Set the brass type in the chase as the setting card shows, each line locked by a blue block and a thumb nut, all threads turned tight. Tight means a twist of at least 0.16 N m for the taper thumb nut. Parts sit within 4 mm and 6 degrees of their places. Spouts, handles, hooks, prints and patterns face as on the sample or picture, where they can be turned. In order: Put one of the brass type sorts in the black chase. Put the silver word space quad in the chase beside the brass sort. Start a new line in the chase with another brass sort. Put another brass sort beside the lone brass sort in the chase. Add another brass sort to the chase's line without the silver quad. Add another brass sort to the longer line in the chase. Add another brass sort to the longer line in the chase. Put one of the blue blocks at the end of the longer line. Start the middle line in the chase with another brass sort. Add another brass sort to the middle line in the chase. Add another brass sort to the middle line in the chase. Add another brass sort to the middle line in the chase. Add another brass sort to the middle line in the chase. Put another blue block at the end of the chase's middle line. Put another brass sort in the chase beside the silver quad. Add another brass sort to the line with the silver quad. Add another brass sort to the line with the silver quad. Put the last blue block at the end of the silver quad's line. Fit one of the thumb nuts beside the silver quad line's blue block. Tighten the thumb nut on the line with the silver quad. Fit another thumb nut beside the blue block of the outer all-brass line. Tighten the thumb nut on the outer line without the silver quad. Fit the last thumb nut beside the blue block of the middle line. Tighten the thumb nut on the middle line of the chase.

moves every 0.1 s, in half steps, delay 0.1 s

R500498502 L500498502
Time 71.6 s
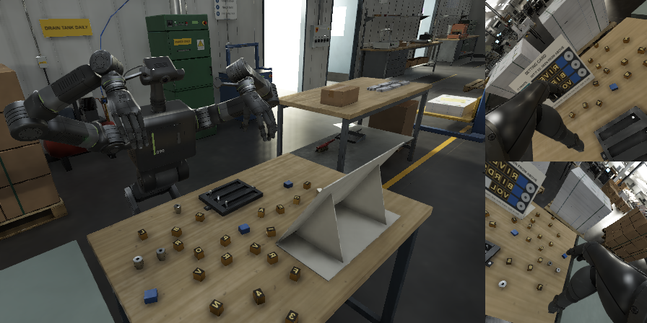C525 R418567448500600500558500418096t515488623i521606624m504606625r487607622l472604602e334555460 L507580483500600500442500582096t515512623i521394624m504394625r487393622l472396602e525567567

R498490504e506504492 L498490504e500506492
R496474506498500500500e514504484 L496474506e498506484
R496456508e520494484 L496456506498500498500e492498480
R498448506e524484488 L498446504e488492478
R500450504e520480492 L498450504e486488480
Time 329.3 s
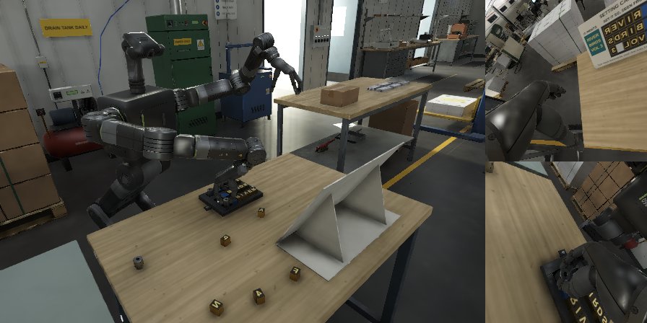C525 R479639472500600499404500527017t516531624i524562625m506563625r490540563l479539558e432575454 L543561562500600500413500549096t515512623i521394624m504394625r487393622l472396602e494563627

R496498500500584498500t501515495i498492497m500491496r500500497l501501497e467506457
R498498500500602498500t501513496i498493498m500492497r500500497
R498498500500608498500r500500497l500500498e439500433
R498498500502608500500t501516495i499491497m500491496l500500498
R500498500502610500500t501518494i499490497m499490496r500501498l500500498e417492432
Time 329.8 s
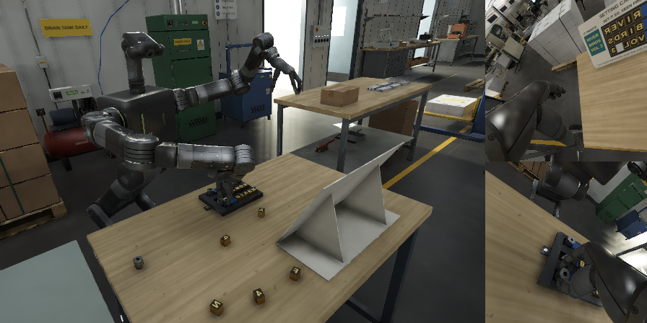C525 R479639472500600499457501590018t516530624i523563625m506564625r491540559l479540554e421576442 L543561562500600500413500549096t515512623i521394624m504394625r487393622l472396602e494563627

R500498498500610498500t500516495i499491497m499491497
R500498498500610498500t500515495i498492497m500492497r499501498l500501499e413474446
R500498498500606498500t500517494i498491497m500491496r499501499l500501499
R500496498500594498500t501519494i498490497m500490496
R500498498500578498500t501520493r500502499l500501499e470448491
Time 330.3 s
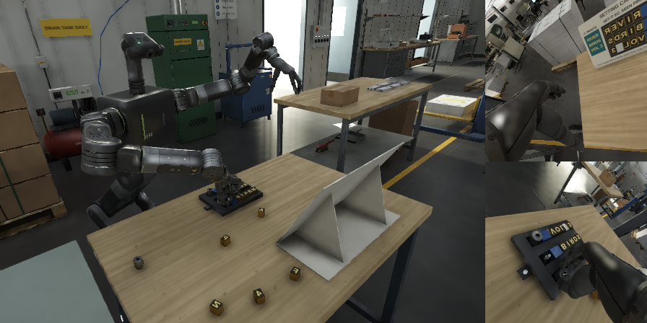C525 R478639472499600500552501586017t515531624i524562625m506563625r490541557l479541552e400571427 L543561562500600500413500549096t515512623i521394624m504394625r487393622l472396602e495563627

R500498498500570498500
R500496498498558500500e506422516 Le500498500
R500498498498546500500
R500498498500540500500e525426534
R500498498500540500500e519444528
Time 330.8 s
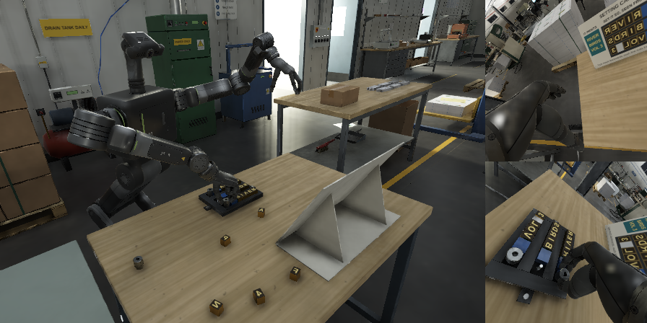C525 R478639472499600501590500543017t515530624i525562625m506563625r490543556l478542551e398550430 L543561562500600500413500549096t515512623i521394624m504394625r487393622l472396602e495563627

R498498498498538500500e506480510
R498498498498546500500e494526488
R498498498500564500500
R500498496500580500500
R500498496498592500500
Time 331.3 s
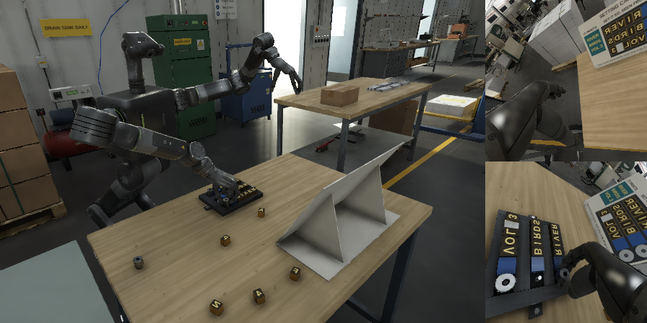C525 R478639472499600501600501500017t514531624i525562625m506563625r490543556l478542551e398552429 L543561562500600500413500549096t515512623i521394624m504394625r487393622l472396602e494563627

R500496496498600500500t503520493i497490496e559516529
R500496496498586498500
R498496496498560498500
R498496496500542500500e532498523
R498496496500538500500
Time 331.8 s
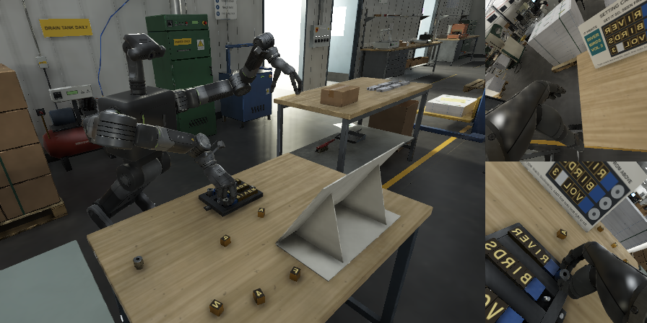C525 R479639472501600500576500435017t514530624i524561625m506562625r490543556l478542551e409557434 L544561562500600500413500549096t515512623i521394624m504394625r487393622l472396602e495563627

R498496498500536502500
R498496498500538502500
R498496496500558500500e539506533
R498496496500586500500
R498496498500604500500e557518553
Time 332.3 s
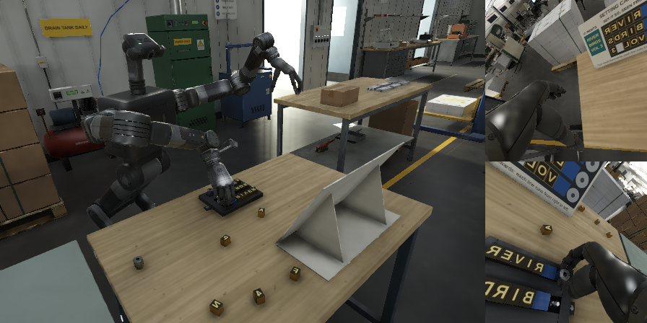C525 R479639472501600501540500408017t514530624i524561625m506562625r490543556l478542551e418558441 L543561562500600500413500549096t515512623i521394624m504394625r487393622l472396602e495563627

R498498498500608502500
R496496498500598502500
R496496498500584500500t505522493
R496496500500552500500
R496496500500522500500
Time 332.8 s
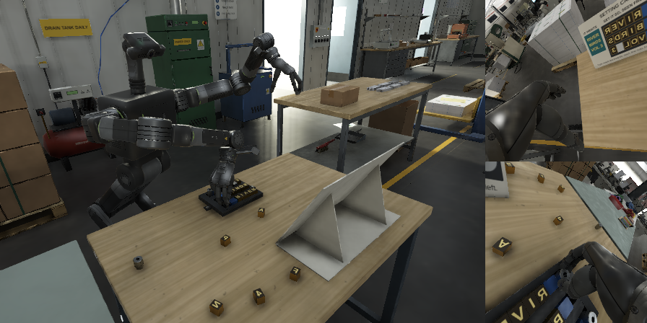C525 R479639472501600500456500410017t514530624i524561625m506562625r490543556l478542551e429566451 L543561562500600500413500549096t515512623i521394624m504394625r487393622l472396602e495563627

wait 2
Rt503520493i498491497m500492496
R498494498t501509498i499496499m500496499
Rt500499500i501500500m499500500
R498496498500494500500t500499500i500501500m500501500
R498498500500470500500t500499500i500502500m500502500e494484496
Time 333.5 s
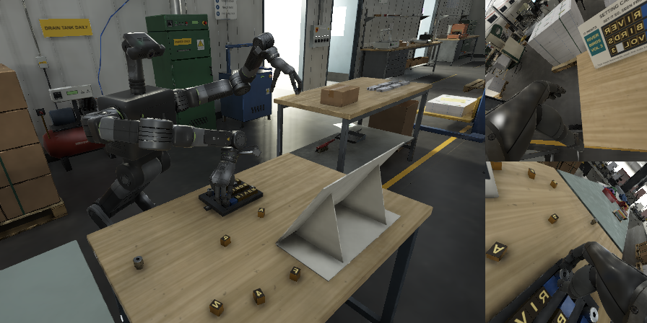C525 R479639472500600500452500412019t514528624i524562625m506563625r490543556l478542551e430567452 L543561562500600500413500549096t515512623i521394624m504394625r487393622l472396602e495563627

R498498500500442500500t500499500i500502500m500502500
R496498500500416500500t500497500i500504500m500504500
R496500498500400500500t501496500i500505500m500505500r500498503l500498504e459472457
R498498498502394500500t501497500r500498506l500499503
R498496500502392500500i500503500r500499504l501498506e439476447
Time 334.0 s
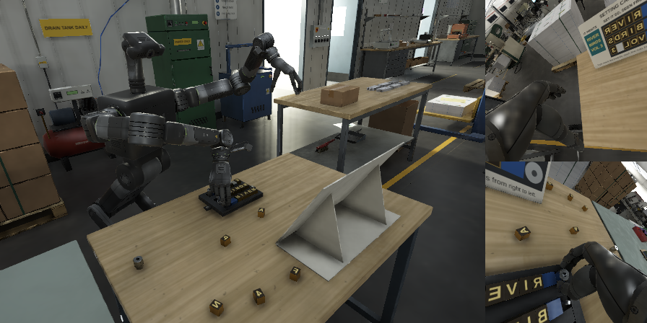C525 R479639472500600500509500400028t514525624i524567625m506568625r490542557l478541552e424561446 L543561562500600500413500549096t515512623i521394624m504394625r487393622l472396602e494563627

R496496500500392498500r500500502
R496498500500392498500r500500502l500500503e425484447
R498500500500392500500l500500502
R498498500500394500500r500500502l500500502e427492457
R498498498502406500500r500500502
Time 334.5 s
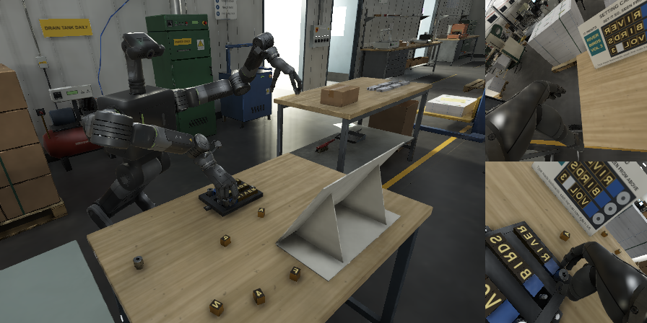C525 R479639472499600500589500454031t515523624i524570625m506570626r490541562l478539558e406556432 L543561562500600500413500549096t515512623i521394624m504394625r487393622l472396602e495563627

R498498498502420500500r500500502e468474491
R498500500502428500500r500500502e492456510
R500496500502442500500
R500496498502454498500r500499501
R500496498500460498500e494514492
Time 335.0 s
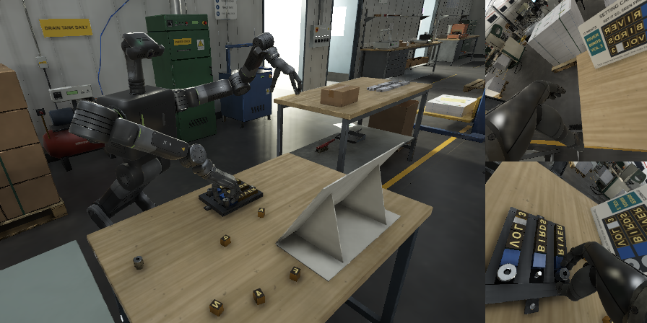C525 R478639472499600500597501525031t515523624i524570625m506570626r490541565l478539559e399549431 L543561562500600500413500549096t515512623i521394624m504394625r487393622l472396602e495563627

R500498498500460498500
R498500498500458500500e479574470
R496500498500452500500
R496498500500442500500
R498496502500434500500
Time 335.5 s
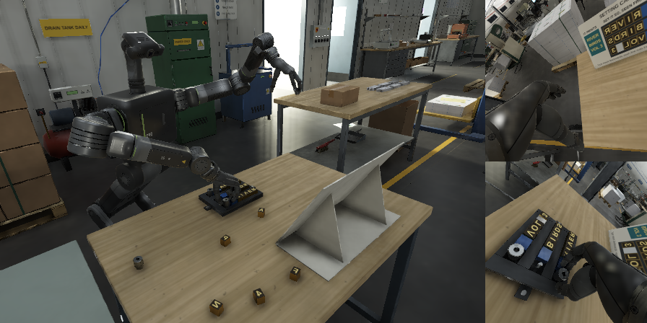C525 R479639471499600500580501560031t515523624i524570625m506570626r490540566l478539559e396561426 L543561562500600500413500549096t515512623i521394624m504394625r487393622l472396602e494563628

R498498502500422500500
R498498500500408498500e554544523
R498500500500396498500
R498498500500392500500
R498498502500390500500e587514562
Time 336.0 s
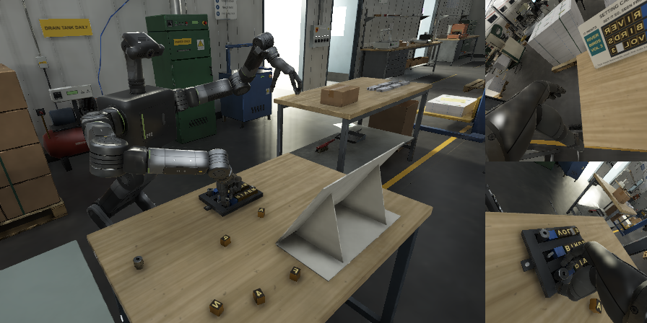C525 R479639471500600500515500599031t515523624i524570625m506570626r490540566l478539559e406574430 L543561562500600500413500549096t515512623i521394624m504394625r487393622l472396602e494563628

R498498500500390500500
R498498500498390500500e581498575
R496498500496390500500
R496498498496396500500
R498500498498412500500e539490551
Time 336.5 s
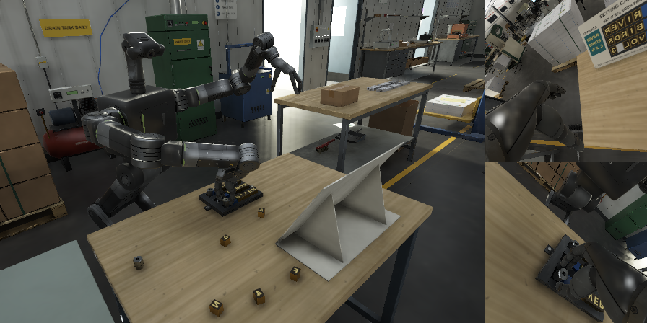C525 R479639472500600501418500558031t515523624i524570625m506570626r490540566l478539559e429577450 L543561562500600500413500549096t515512623i521394624m504394625r487393622l472396602e494563628

R498498496498438500500
R498496496498470500500
R496498496498492500500
hold
R498498500
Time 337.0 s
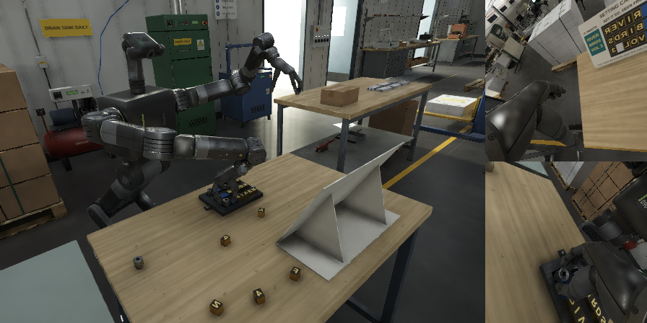C525 R479639472500600500403500524031t515523624i524570625m506570626r490540566l478539559e432575454 L543561562500600500413500549096t515512623i521394624m504394625r487393622l472396602e495563627

Rt500505500i500496500m500495500
R498500500
R498500500t500505500i500496500m500494500
R498500500500500498500t500504500i500496500m500494500
R498498500t500504500i500496500m500494500
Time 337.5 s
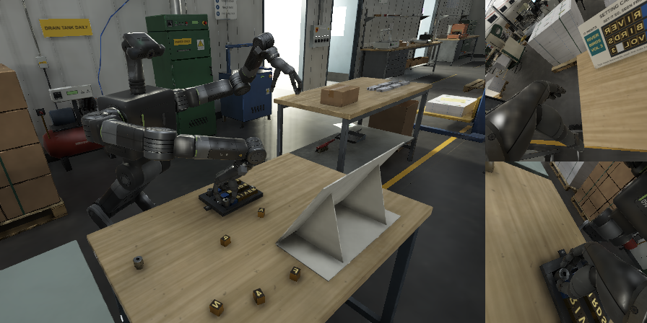C525 R479639472500600500403500524022t515528624i524566625m506565626r490540566l478539559e432575454 L543561562500600500413500549096t515512623i521394624m504394625r487393622l472396602e494563627

Rt499500500i500501500m500498499
Rt500508498i499497499m500495497r500500499
Rt501517495i499493498m500492496r500500497l501500497
R498498500500512500500t503523492i498489497m499488495
R498498500500540500500t503521493m499488495r500500497
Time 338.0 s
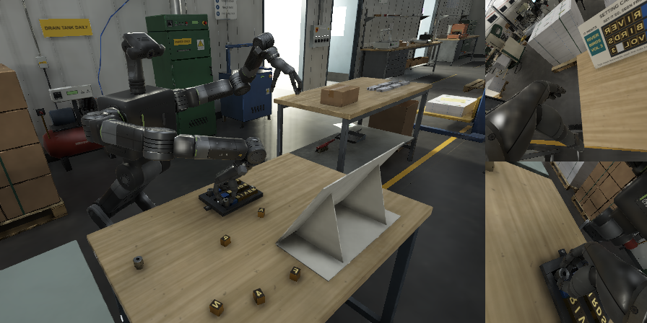C525 R479639472500600500403500525018t515531624i524564625m506563626r490540564l479539558e432575454 L543561562500600500413500549096t515512623i521394624m504394625r487393622l472396602e495563627

R496498498500570500500t502521493i498489497m499487495r500500497l501500498
R496496498500592500500t501518494i499490497m500489496l501500498e463504453
R496498500500604500500t501515496i499493498m500491497r500500497l500500498
R498498500500608500500t501517494i499492497m500490496l500500498e433498433
R498498500500608498500t501520493i498491497m500489495r500501497l500500498
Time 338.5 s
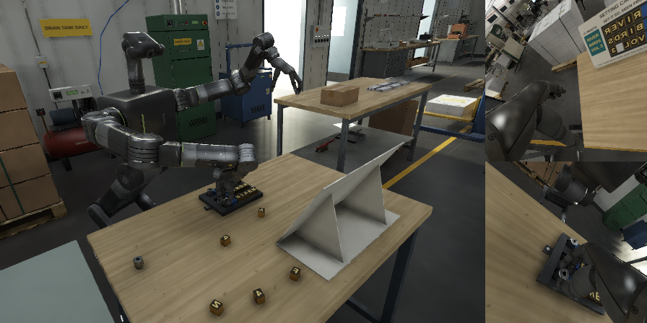C525 R479639472500600499446501584017t515530624i524563625m506562626r490540560l479539554e423577444 L543561562500600500413500549096t515512623i521394624m504394625r487393622l472396602e494563627

R498498500500608498500t502522492i498490497m500488495l500501498e415490434
R498496498500608500500
R498496498500610500500r499501499l500501499e419472453
R498498500500602498500l500501499
R498496500502588498500e452444481
